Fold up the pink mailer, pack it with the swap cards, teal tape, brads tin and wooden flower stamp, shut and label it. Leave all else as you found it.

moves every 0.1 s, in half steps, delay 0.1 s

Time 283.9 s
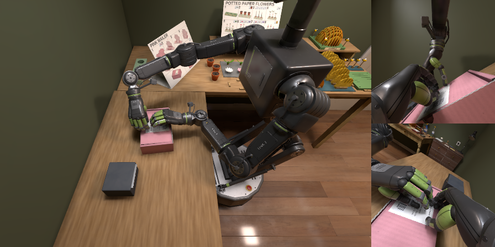C551 R458665382521598496508494401029t515525624i521569626m504569625r487570622l473572609e505610446 L469663384416553487552585508020t515468624i520434626m504434625r488433622l472431609e566662327

L533502506t500507501
Rt497495501m500501501 L529490504t500508501
L524470504t499508501
R502502505 L524452491501504494500t499519500i501489499m500489500r500489500l500488500
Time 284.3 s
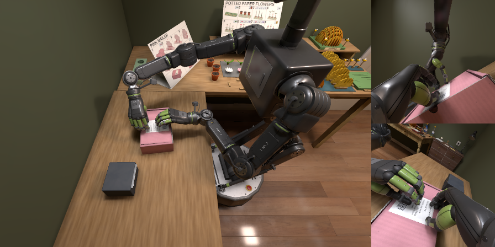C551 R458665382521598496508494401029t515525624i521569626m504569625r487570622l473572609e505610446 L475662385416553487553585508025t515474624i520434626m504434625r488433622l472431609e569663327

R502482505 L528446466500510485500t500517500i501482500m500482500r500486500l499482500e504484445
R504462515t498483500i500511500m500511500r500511500l500509500e493480536 L536444444499518473500t500512500r500488500l500485499e504468412
R513450530498500499500t501484499i500515500m500515500r500512500l501512500 L539442430499524467500t500504500i500492500r500491500e503450392
R522450553t503491499r500512500 L544444425501528463500e504430382
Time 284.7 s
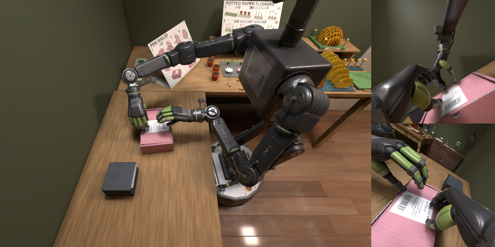C551 R458661384522598496508494401046t512514625i521575626m504576626r487576622l472577609e504607454 L481651377424565495565576502059t515491625i521417626m504417625r488419622l472414609e570657310

R526454570 L544446423500528461500e505410380
R527456577l499503500 L541450431500528461500e507394385
R526460575l499503500 L535458441502530460500
R526460575501500498500 L526468457504526465500
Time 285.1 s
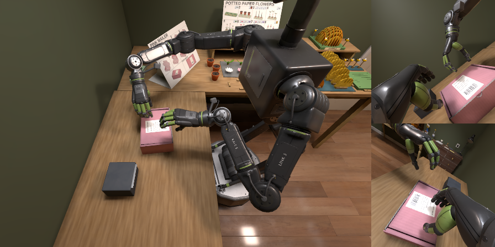C551 R463652396521598495508493401060t515509624i521584626m504584626r487584622l473584609e505604470 L490642363442581506580559488060t515491624i521416626m504416625r488415622l472413609e571641291

R526458575l500501500 L514482478504514480500
R525458577
R523462571499500497500
R519470556
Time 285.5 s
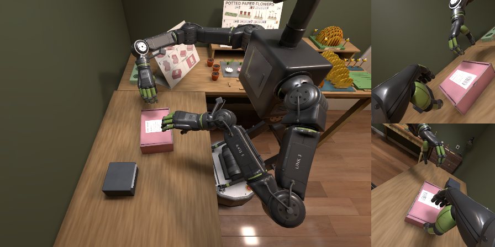C551 R468644412521598496508494401060t515509624i521584626m504584626r487584622l472587609e509601487 L494638357457589514587545479060t515491624i521416626m504416625r488415622l472413609e573628281

R512482527e510488522
hold
hold
hold
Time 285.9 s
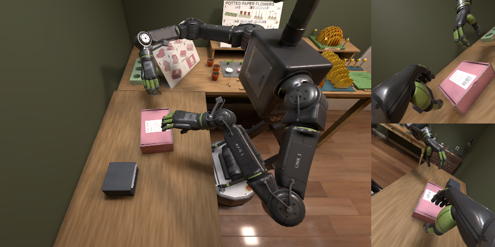C551 R470640420522597495508493401060t515509624i521584626m504584626r487584622l472587609e512599493 L494638357457589514587545479060t515491624i521416626m504416625r488415622l472413609e573628281

hold
hold
hold
R502498501
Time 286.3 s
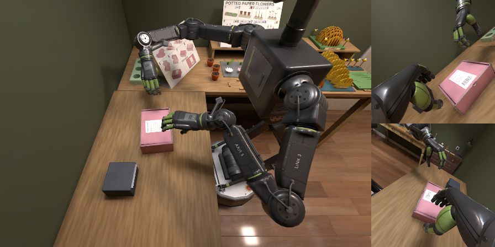C551 R470640420522597495508493401060t515509624i521584626m504584626r487584622l472587609e512599493 L493638357457589514587545480060t515491624i521416626m504416625r488415622l472413609e573628281

hold
hold
hold
hold
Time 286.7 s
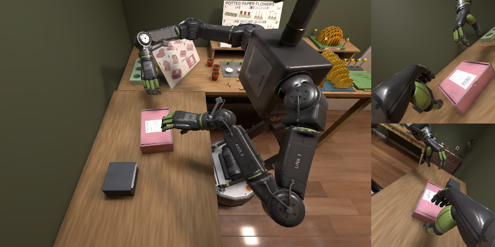C551 R470640420522597495508493401060t515509624i521584626m504584626r487584622l472587609e512599493 L493638357457589514587545480060t515491624i521416626m504416625r488415622l472413609e573628281

done
